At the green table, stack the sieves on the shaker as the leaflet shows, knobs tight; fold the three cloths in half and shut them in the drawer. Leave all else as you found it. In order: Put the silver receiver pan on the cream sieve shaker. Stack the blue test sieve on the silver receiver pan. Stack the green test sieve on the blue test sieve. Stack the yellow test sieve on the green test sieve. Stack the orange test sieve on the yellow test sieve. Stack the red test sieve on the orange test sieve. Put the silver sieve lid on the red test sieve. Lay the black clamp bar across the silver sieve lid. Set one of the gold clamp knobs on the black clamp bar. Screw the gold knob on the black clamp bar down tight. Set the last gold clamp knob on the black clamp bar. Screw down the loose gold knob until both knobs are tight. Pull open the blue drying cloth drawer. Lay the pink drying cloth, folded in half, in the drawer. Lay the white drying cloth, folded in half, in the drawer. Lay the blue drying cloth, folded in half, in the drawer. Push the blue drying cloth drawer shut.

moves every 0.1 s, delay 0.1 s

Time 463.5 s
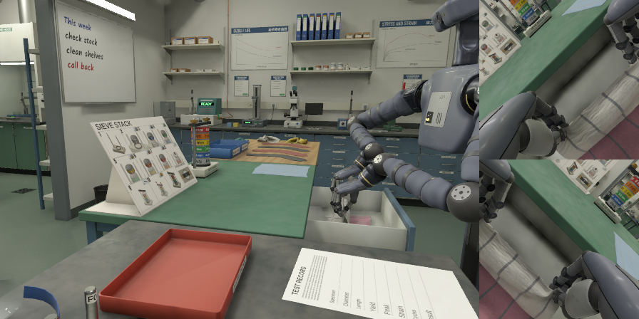C510 R603596568492600501401492506000t513544621i523553626m504555625r488547622l472549609e641528644 L591596523493600505589508454000t516453622i523444627m505445625r488452622l472451609e632557430

R510510498500500498500 L510510496499500499500
R511509497 L511509496499500498500
R511509497500500499500 L511509496
R511510497500500498500 L511509496499500499500
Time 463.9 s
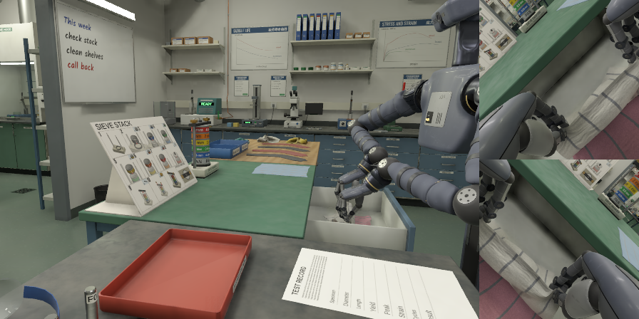C510 R608600567493600501400493506000t513544621i523553626m504555625r488547622l472549609e642531643 L596600521495600504589506454000t516453622i523444627m505445625r488452622l472451609e635558429

R511509498500500498500e499503498 L511509496499500499500
R511508498500500498500 L511509496499500498500
R512508497 L511508496
R512508497500500499500 L512507496499500499500
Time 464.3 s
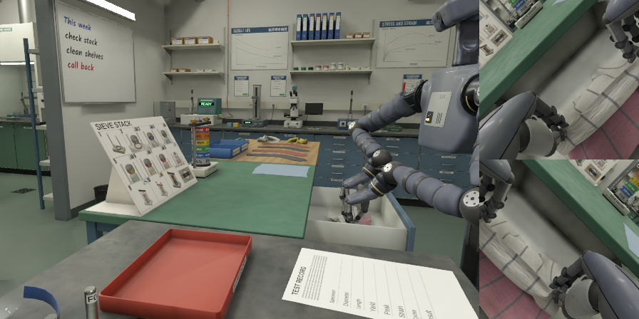C510 R613603565496600501400496506000t513544621i523553626m504555625r488547622l472549609e642533642 L601603520497600503589504454000t516453622i523444627m505445625r488452622l472451609e639559428

R512506497500500499500 L513506496499500499500
R513506497500500498500 L512506495499500499500
R513506497 L513506495499500499500
R512505498 L513505496499500499500
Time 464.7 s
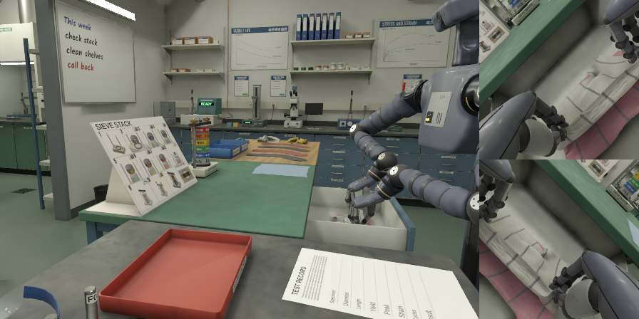C510 R618606564498600500400498506000t513544621i523553626m504555625r488547622l472549609e644537641 L606606518499600502589502454000t516453622i523444627m505445625r488452622l472451609e642560426

R512504498500499499500 L511504496499500499500e502499497
R510504498 L509504497
R507504498501500499500 L507504497499500499500
R506503498 L506503497
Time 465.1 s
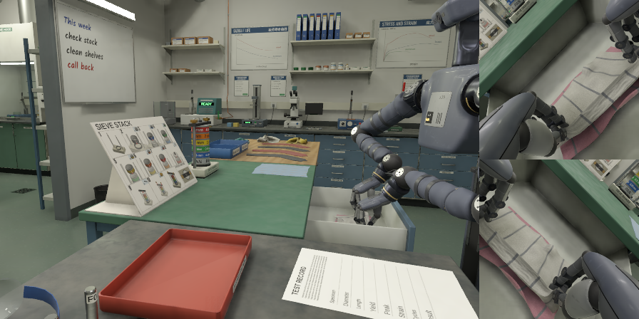C510 R623608563499600500400499506000t513544621i523553626m504555625r488547622l472549609e645539640 L611608517500600501589501454000t516453622i523443627m505445625r488452622l472451609e644560425

R504502499500500499500 L504502497
R502501500
hold
hold
Rt506525487i496477489 Lt503475486
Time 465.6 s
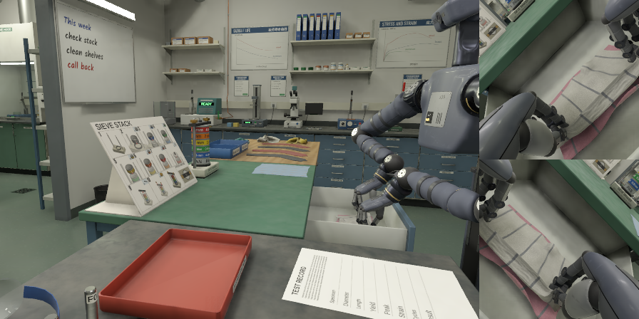C510 R624608562500600500400500506000t513544621i523553626m504555625r488547622l472549609e646540639 L612608517500600501589500454000t516453622i523443627m505445625r488452622l472451609e645560424

R501500500t505516493i497486494m500496498r499505500l499505501 L500500499t502485492i497516493m500504497r499494500l499495501
Rt503496500i498505500m500506500r499513501l498513501 Lt500506500i498500498m499494500r499487500l499487501
Rt503482503i499513500m500513501r500521500l499520500 Lt499521502i498490498m499487500r500480500l500480501
Rt503479503i499516499m500514500r500518500l501517499 Lt499524503i498485499m500486500r500483500l500485500
Rt501480502i499515498m500512500r501510499l501510499 Lt499520503i499487500m500491501r501491500l501493499
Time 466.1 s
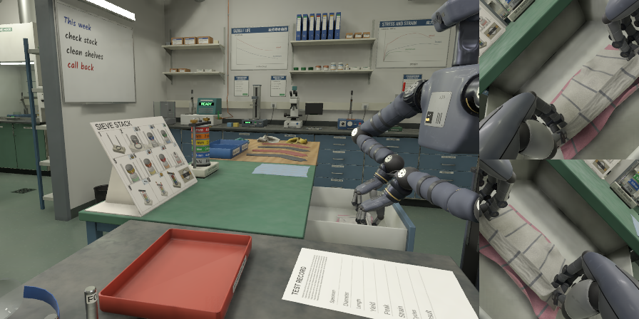C510 R625608562500600500400500506005t514540622i521559627m504561625r487559622l471561610e646540639 L612608517500600500589500455004t516459622i521442625m504439625r487440622l471438610e645560424

R500500500t500493501i500506499m500504500l501504500 Lt500507501i500495500r500496500l501496499
Rm500500501
Rt500502500i500498500l501501500 L501500500m500501500
R501500500 L501499499t500499500i500501500
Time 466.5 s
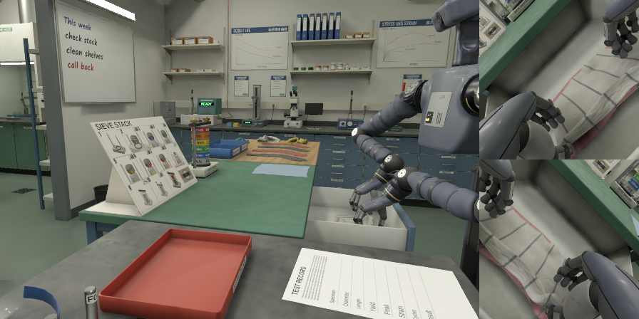C510 R625608562500600500400500506033t515523625i521571625m504571625r488569621l472571610e646540639 L612608517500600500589500454032t515477624i521430625m504430626r487430622l472429609e645560424

R502499500i500499500e497499499 L501499499
R502499500 L502499499
R502499500 L502499499
R503499500 L502499499499501500500
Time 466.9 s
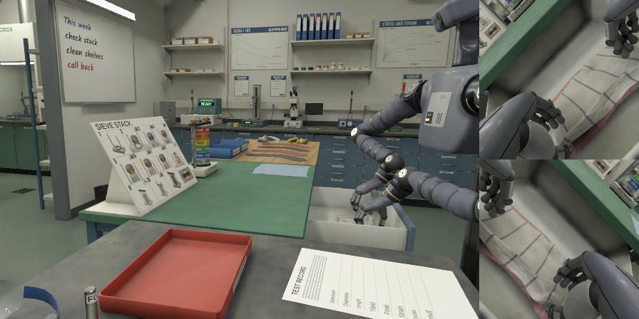C510 R625608562500600500400500506030t515524624i521570625m504570626r488569621l473572609e645540639 L613608516500600500589500454030t515476624i521431625m504431626r487430622l473429609e646560424

R503499500 L502499499
R502499500 L501498499
R501499500 L501499499
R501499500 L501499499
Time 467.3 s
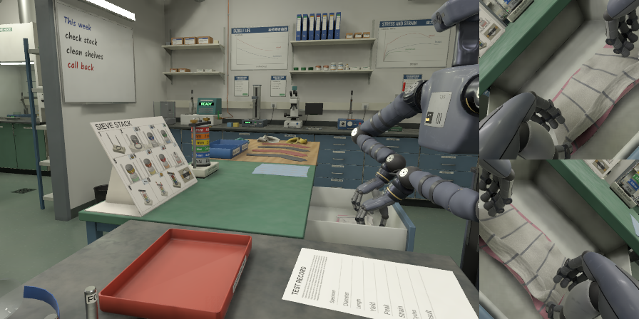C510 R627608562500600500400500506030t515524624i521570625m504570626r488569621l473572609e646540639 L614607516500600499589500454030t515476624i521431625m504431626r487430622l473429609e646560424

R501499500
hold
L501500500
hold
hold
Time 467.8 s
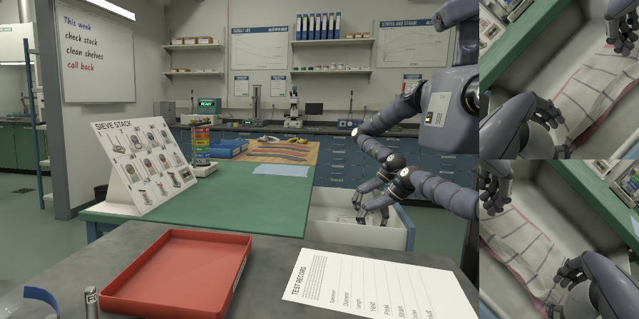C510 R627607562500600500400500506030t515524624i521570625m504570626r488569621l473572609e646540639 L614607515500600499589500454030t515476624i521431625m504431626r487430622l473429609e646560423

R501497500t500495500i500504500m500504499r500505500l500505500 L500497500t500504500i500496500m500496500r500496500l500496500
R501494500t500487500i500513500m500513499r500512500l500512500 L500494500t500512500i500488500m500487500r500489500l500488500
R500490499t500486500i500514500m500514500r500513500l500514500 L500489501t500514500i500486500m500486500r500488500l500488500
R499485499r500510500 L500485501501499501500r500490500
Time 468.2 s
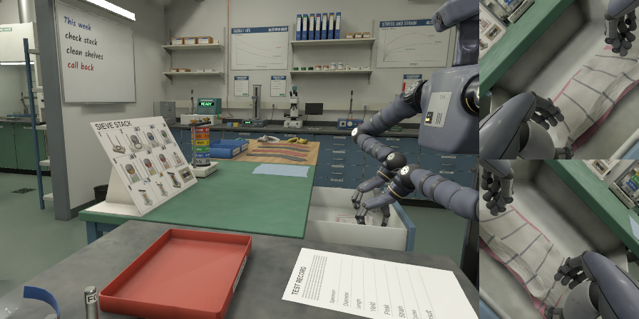C510 R627605562500600500400500506046t515516624i521578625m504578625r488577622l473580610e646540640 L614605515500600499589499454045t515483625i521423625m504423626r487423622l472420610e646560423

R497480500 L498481502l500496500
R495478501499500500500 L495479502500500500500l500497500
R491478502e494487505 L491478503
R488480503 L488479504
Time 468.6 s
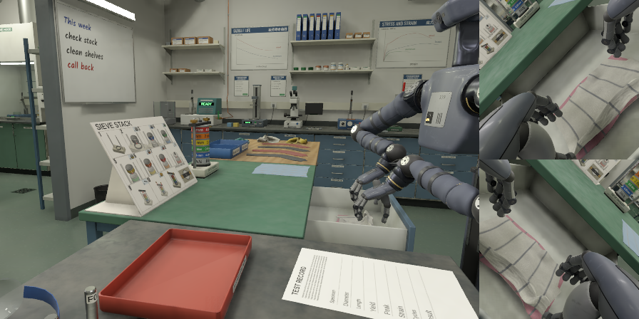C510 R625596562500600499400500506060t515509624i521584625m504584626r488584622l473587609e645537641 L613597516499600500589501454059t515490624i521416625m504416626r487416622l472414609e644559424

R485484503 L485481504
R490492502501500501500 L484484504501500501500e484495505
R497498501 L490490503
R500500500500500500500
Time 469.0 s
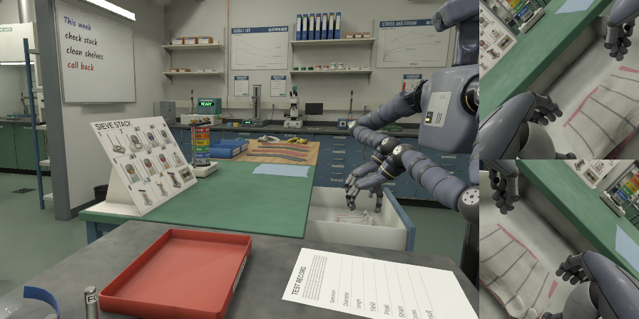C510 R620591563499600500400499506060t515509624i521584625m504584626r488584622l473587609e643533642 L606589518499600501589502454059t515491624i521416625m504416626r487416622l472413609e637558427

hold
hold
R499500499 L500501499
R499500499500499500500 L499501498 B500500497
R499500498 L500500497500499500500 B500500493
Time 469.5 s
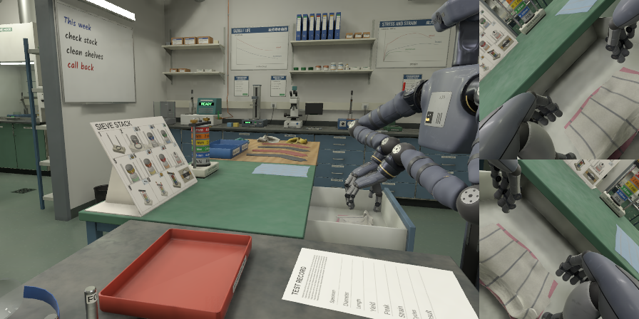C510 R620591563499600500400499506060t515509624i521584625m504584626r488584622l473587609e643533642 L606589518499600501589502454059t515491624i521416625m504416626r487416622l472413609e636557427

R499500498 L500499497 B500500489
R499500497500499500500 L500500497500499500500 B500500486
R498500496500498500500 L501500495500498500500 B500500484
R496500494500497500500 L501500493500497500500 B500500482
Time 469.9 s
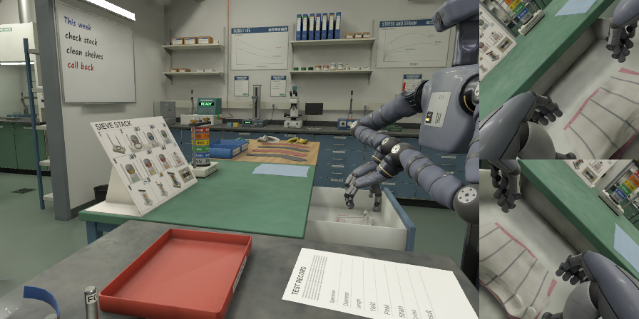C510 R621591564499600500400499507060t515509624i521584625m504584626r488584622l473587609e645533643 L606589519499600501588502453059t515491624i521416625m504416626r487416622l472413609e634557428

R495500492500497500500 L500500491500497500500 B500500480
R495500491500497500500 L500500490500497500500 B500500479
R495500491500496500500 L501500489500496500500 B500500479
R495500490500496500500 L501500488499496500500 B500500479
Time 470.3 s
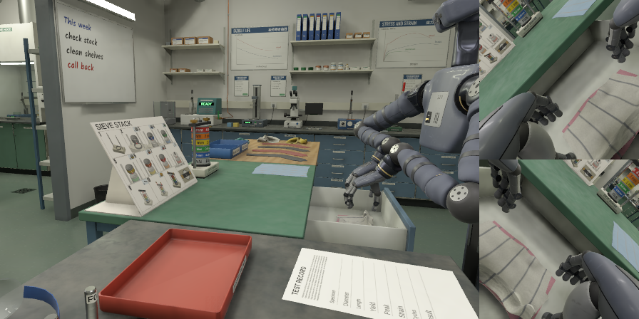C510 R622591566500600500400500509060t515509624i521584625m504584626r488584622l473587609e650534644 L606589521499600501587502452059t515491624i521416625m504416626r487416622l472413609e631556428

R494500490500496500500e490500494 L500500488499496500500 B500500479
R494499490500496500500e489499494 L500500488500496500500 B500500480
R494499490500496500500e491501495 L500500488500496500500 B500500482
R495500491500496500500e492502495 L501500488500496500500 B500500484
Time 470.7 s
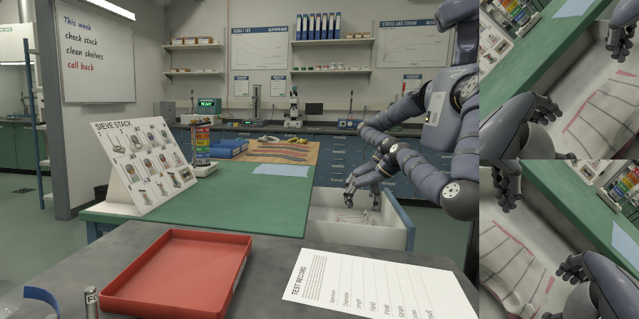C510 R622591566500600500400500509060t515509624i521584625m504584626r488584622l473587609e654534644 L606589521499600501587501451059t515491624i521416625m504416626r487416622l472413609e627555429

R495500492500497500500e493501496 L501500490500497500500 B500500486
R496500493500497500500e494501496 L500500491500497500500 B500500489
R496500493e494501496 L500500492500497500500 B500500493
R497500494500498500500e495501497 L500500493 B500500497
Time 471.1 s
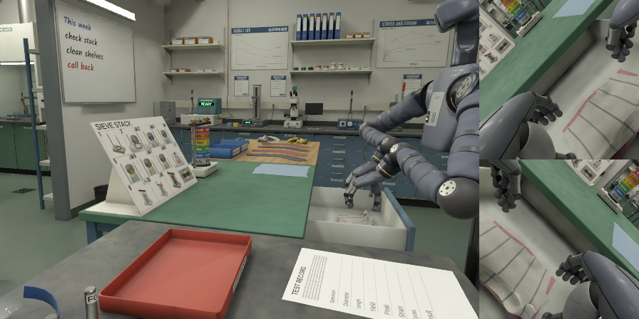C510 R621591565500600500400500508060t515509624i521584625m504584626r488584622l473587609e656535644 L606589520499600501588502452059t515491624i521416625m504416626r487416622l472413609e625554428

R497499495e496501498 L500500495500499500500
R498500497500499500500e498501499 L501500496500499500500
R499500498e498500500 L501500498500499500500
R500500499500499500500 L500500499
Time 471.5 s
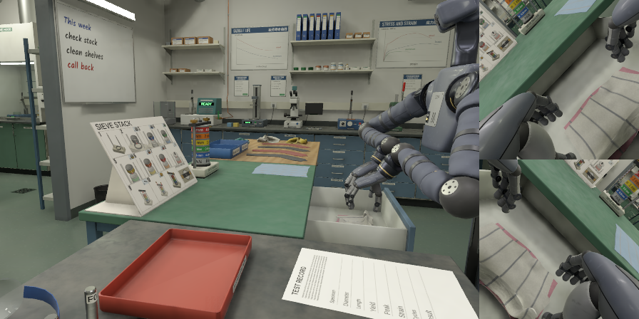C510 R620591564500600500400500506060t515509624i521584625m504584626r488584622l473587609e655535642 L606589518499600501589502454059t515491624i521416625m504416626r487416622l472413609e625552426

hold
hold
hold
R501501500500500499500t500507500i500495500m500495500r500495500l500492500 L501502500t500495500i500505500m500505500r500505500l500508500
R502503499l500490500 L503504500499500499500l500510500
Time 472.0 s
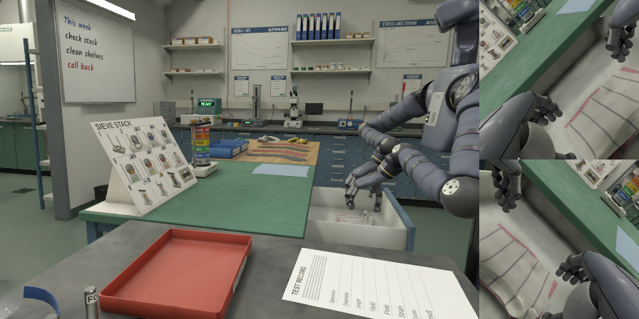C510 R620591563500600500400500505060t515509624i521584625m504584626r488584622l473587609e654535642 L606589518499600501589501454059t515491624i521416625m504416626r487416622l472413609e625552426

R504506499500500497500i500495500m500495500r500495500l500497500 L506507499498500497500t500495500i500505500m500505500r500505500l500504500
R506509499500500496500t500504500i500495500m500495500r500495500l500497500 L507510499498500496500t500496500i500505500m500506500r500505500l500503500
R506510499499500495500t500503500i500495500m500495500r500495500 L508512499498500495500t500496500i500505500r500505500
R506510499499500495500t500503500i500498500m500499500 L510512499498500495500t500496500
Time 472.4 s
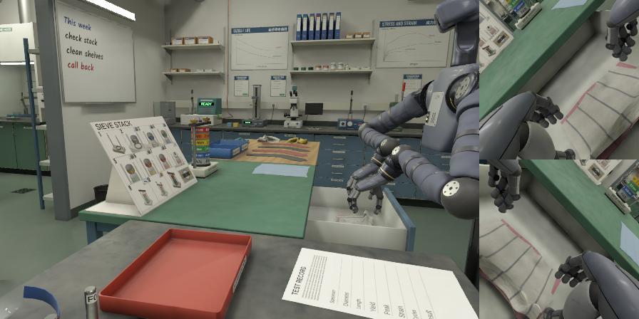C510 R622594563504600500400504505047t515516624i521578625m504578626r488578622l473580610e655536642 L608592518502600498589497454048t515485625i521422625m504422626r487422622l472421610e626553426

R506510499500500495500t501513498i500494499m500496499 L510513499498500496500
R506511499500500495500t500502500i500498500m500498500 L509513499498500496500t500491499i500505499m500503499
R506512499500500496500t500508498i500494499m500496499 L507513499498500496500t500499500i501500500m500500499
R504513499500500498500t499494501i500502501m500501500 L506514499498500497500i500499500m500499500
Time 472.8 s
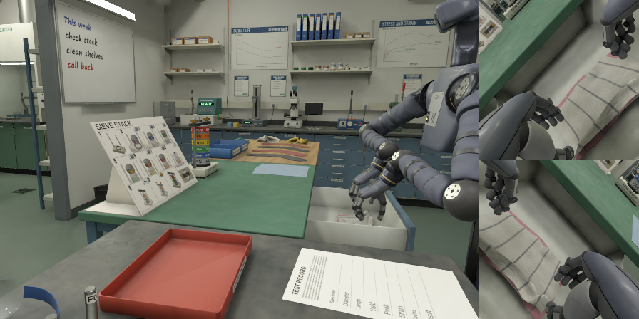C510 R625598562512599499401512505033t516525623i521572625m504574625r488575622l473577610e655537641 L613597517509599495588490455039t515480624i521427625m504426625r487425622l472423609e628555427

R503513499m500501500 L505515499499500498500
R502514499e500503498 L503515499
R502514500i500501500 L502514499
R501512500 L502514499
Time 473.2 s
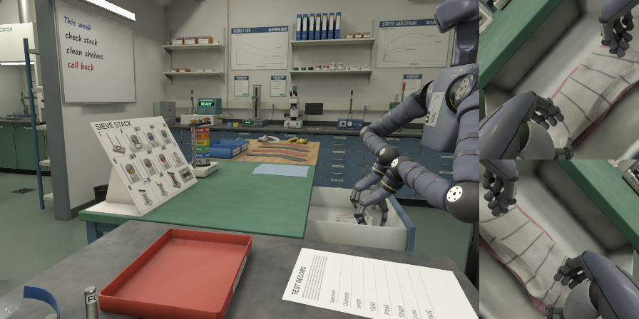C510 R627605562514599500401514505039t515520624i521574626m504574625r488575622l473577610e656539640 L615604517513599494588486455040t515480624i521426625m504425625r487425622l472423609e630556427

R501509500 L502510500
R501505499 L501506500
hold
R500501500
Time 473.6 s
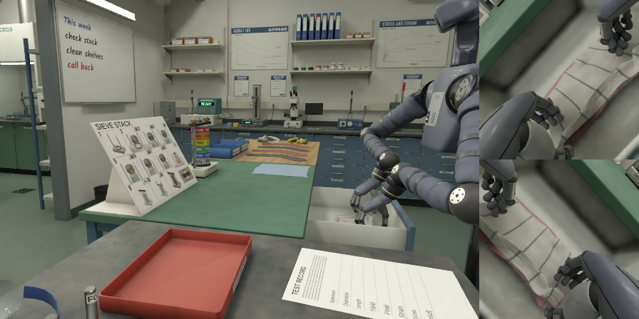C510 R627609562514599499401514505040t515519624i521574626m504574625r488575622l473577610e657541640 L616609516513599494588486455040t515480624i521426625m504425625r487425622l472423609e631557427

L500500500
hold
Rt500505500i500495500m500496500r500496500l500497500 Lt500496500i500504500m500504500r500505500l500503500
R500501500i500494500m500495500r500495500 L500501500t500495500m500505500r500506499l500504500
Rt500505500i500494500r500495500l500497500 L500502500t500495500i500504500m500505500r500506499l500504500
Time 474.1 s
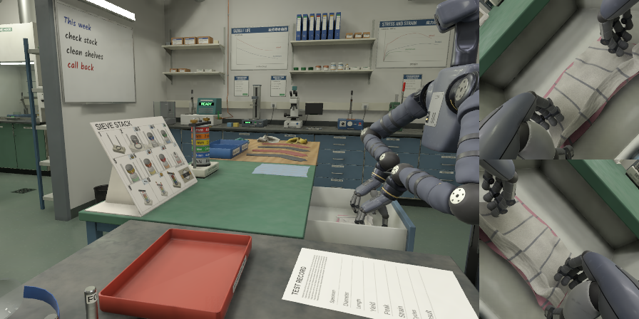C510 R627609562514599499401514505038t515520624i521573626m504574625r488574622l473576610e657541640 L616609516513599494588486455039t515480624i521427625m504426625r487426622l472424609e631557427

R501502500t500504500i500494500m500495500r500495500l500496500 L501503500t500495500i500504500m500505500r500506500l500505500
Rt500504500i500494500m500495500r500495500 L501503500t500496500i500504500m500505500l500505500
R500501500t500504500i500494500m500495500r500495500l500496500 Lt500496500i500504500m500505500r500505500l500505500
Rt500504500i500494500m500495500r500495500l500495500 Lt500495500i500504500m500505500r500506500l500505500
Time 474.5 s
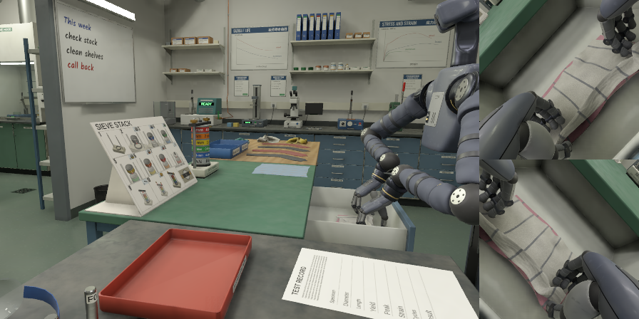C510 R627610562514599499401514505025t515526624i521565626m504567625r488567622l472571610e657541640 L616610516513599494588486455026t515474625i521432625m504433625r487434622l472430610e632557427

Rt500504500i500494500m500495500r500495500l500495500 Lt500495500i500504500m500505500r500505500l500506500
Rt500504500i500494500m500495500r500495500l500494500 Lt500496500i500504500m500505500r500505500l500506500
Rt500504500i500494500m500495500r500495500l500494500 Lt500495500i500505500m500505500r500506500l501506500
Rt500505500i500494500m500495500r500495500l500494500 Lt500495500i500505500m500506500r500505500l501506500
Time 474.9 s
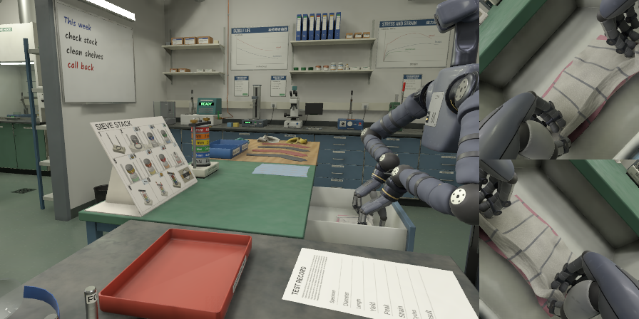C510 R627610562514599499401514505013t515531624i521558626m504561625r488561622l472565610e657541640 L616610516513599494588486455015t515468625i521437625m504439626r487440622l472437610e632557427

Rt500505500i500493499m500495500r500495500l500494500 Lt500495500i500505500m500506500r500506500l500506500
Rt500505500i500493499m500495500r500495500l500494500 Lt500495500i500505500m500506500r500506500l500506500
Rt500505500i500494499m500495500r500495500l500494500 Lt500495500i500505500m500506500r500506500l500506500
Rt500506500m500495500r500495500l500494499 Lt500495500i500505500m500506500r500506500l500506500
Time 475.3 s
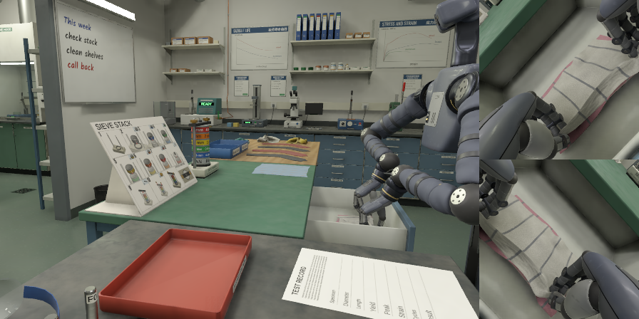C510 R627610562514599499401514505002t515536625i521551626m504554625r488555622l472558610e657541640 L616610516513599494588486455003t515463625i521443625m504446626r487448622l472445610e632557427

Rt500507499m500495500r500495500l501494499 Lt500494500i500506500m500506500
Rt500507499i499498499r500495500l501495500 Lt500493499i500506499m500505499
Rt502517494i498491497m500496497 Li500508498
Rt503530487i498484493m501492495 Lt501482493i499510496m501507496
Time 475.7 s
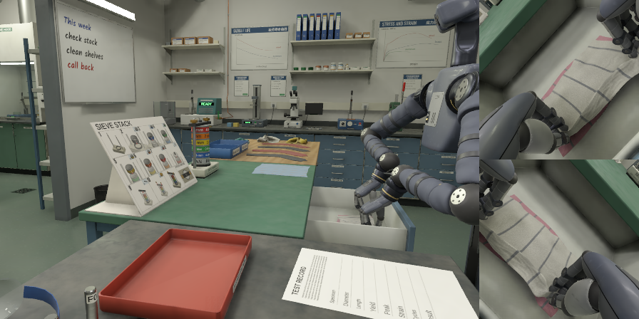C510 R627610562514599499401514505000t515537626i522551626m504551626r487549622l472550609e657541640 L616610516513599494588486455000t515461626i521447626m504450627r487453622l472450610e632557427

Rt505539480i498478490m501489494 Lt503470486i498516493m501510494
Lt505460479i498521490m501513492
Li499521490
Lm501513493
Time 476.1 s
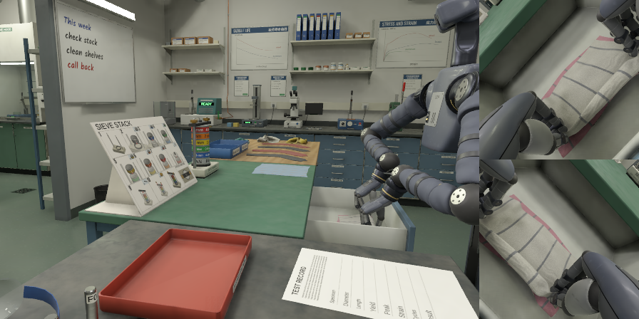C510 R627610562514599499401514505000t513539625i520550626m503550626r488547622l473549610e657541640 L616610516513599494588486455000t514460625i518448626m504450627r487453622l472451610e632557427

hold
hold
R500499500 L500499500
R500498500 L499497500
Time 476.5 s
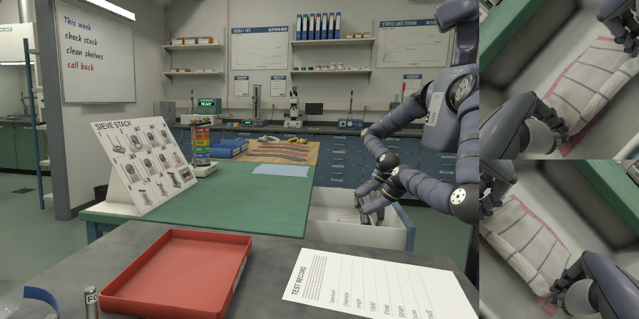C510 R627610562514599499401514505000t513539625i520550626m503550626r488547622l473549610e657541640 L616610516513599494588486455000t515460625i521448626m505450627r487453622l472451610e632557427

R500495501 L499495500e495497500
R499493501 L499493500
R498491501500501499500 L498491500
R499489501 L498489500
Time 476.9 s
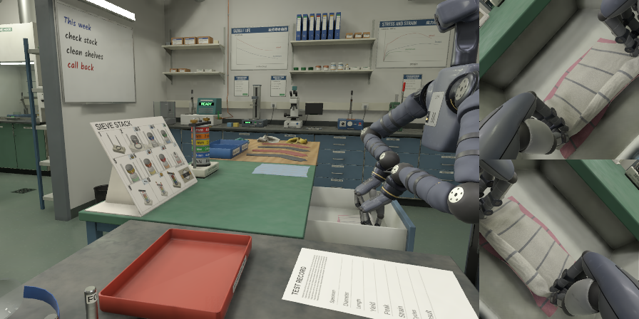C510 R627608562514599499401514505000t513539625i520550626m503550626r488547622l473549610e657540640 L615608516512599494588486455000t515460625i521448626m505450627r487453622l472451610e630556427

R499488501 L498488500
R498488501 L498488500
R498488501 L498487501
R498488501e495493503 L497487501
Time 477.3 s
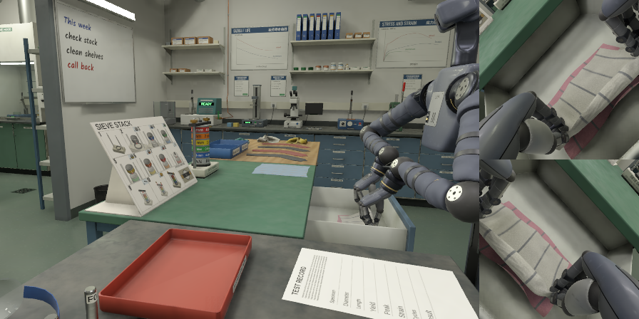C510 R626603563514599499401514506000t513539625i520550626m503550626r488547622l473549610e656539641 L614603516513599494588486455000t515460625i521448626m505450627r487453622l472451610e629555427

R498488501 L497487501
R497488501 L497488500
R497488501500500499500 L497488501
R497487501 L497488501499501499500
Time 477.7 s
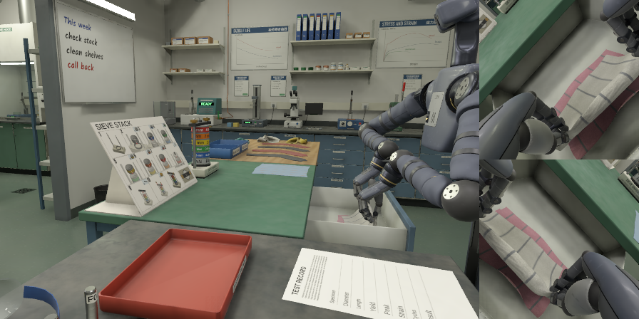C510 R625597563514599499401514506000t513539625i520550626m503550626r488547622l473549610e655536642 L613597517513599494588486455000t515460625i521448626m505450627r487453622l472451610e627555428

R497488501 L497488501
R497488501500500499500 L497487501
R498488501 L497487501
R497488500 L497488501500500499500
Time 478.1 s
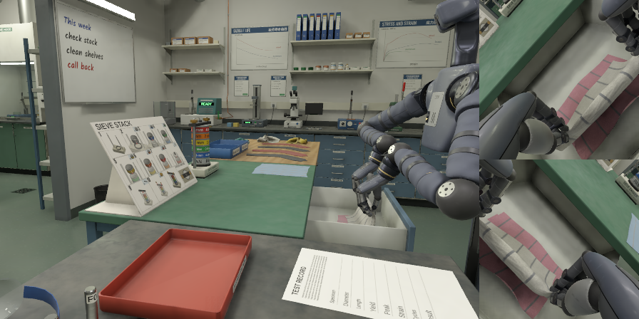C510 R624592564516599499401516506000t513539625i520550626m503550626r488547622l473549610e653534643 L612592517513599493588485454000t515460625i521448626m505450627r487453622l472451610e624554429

R497488500500500499500 L497488501
R497488501e494491502 L496488501
R497488501 L496488501499500499500
R497489501 L497489501
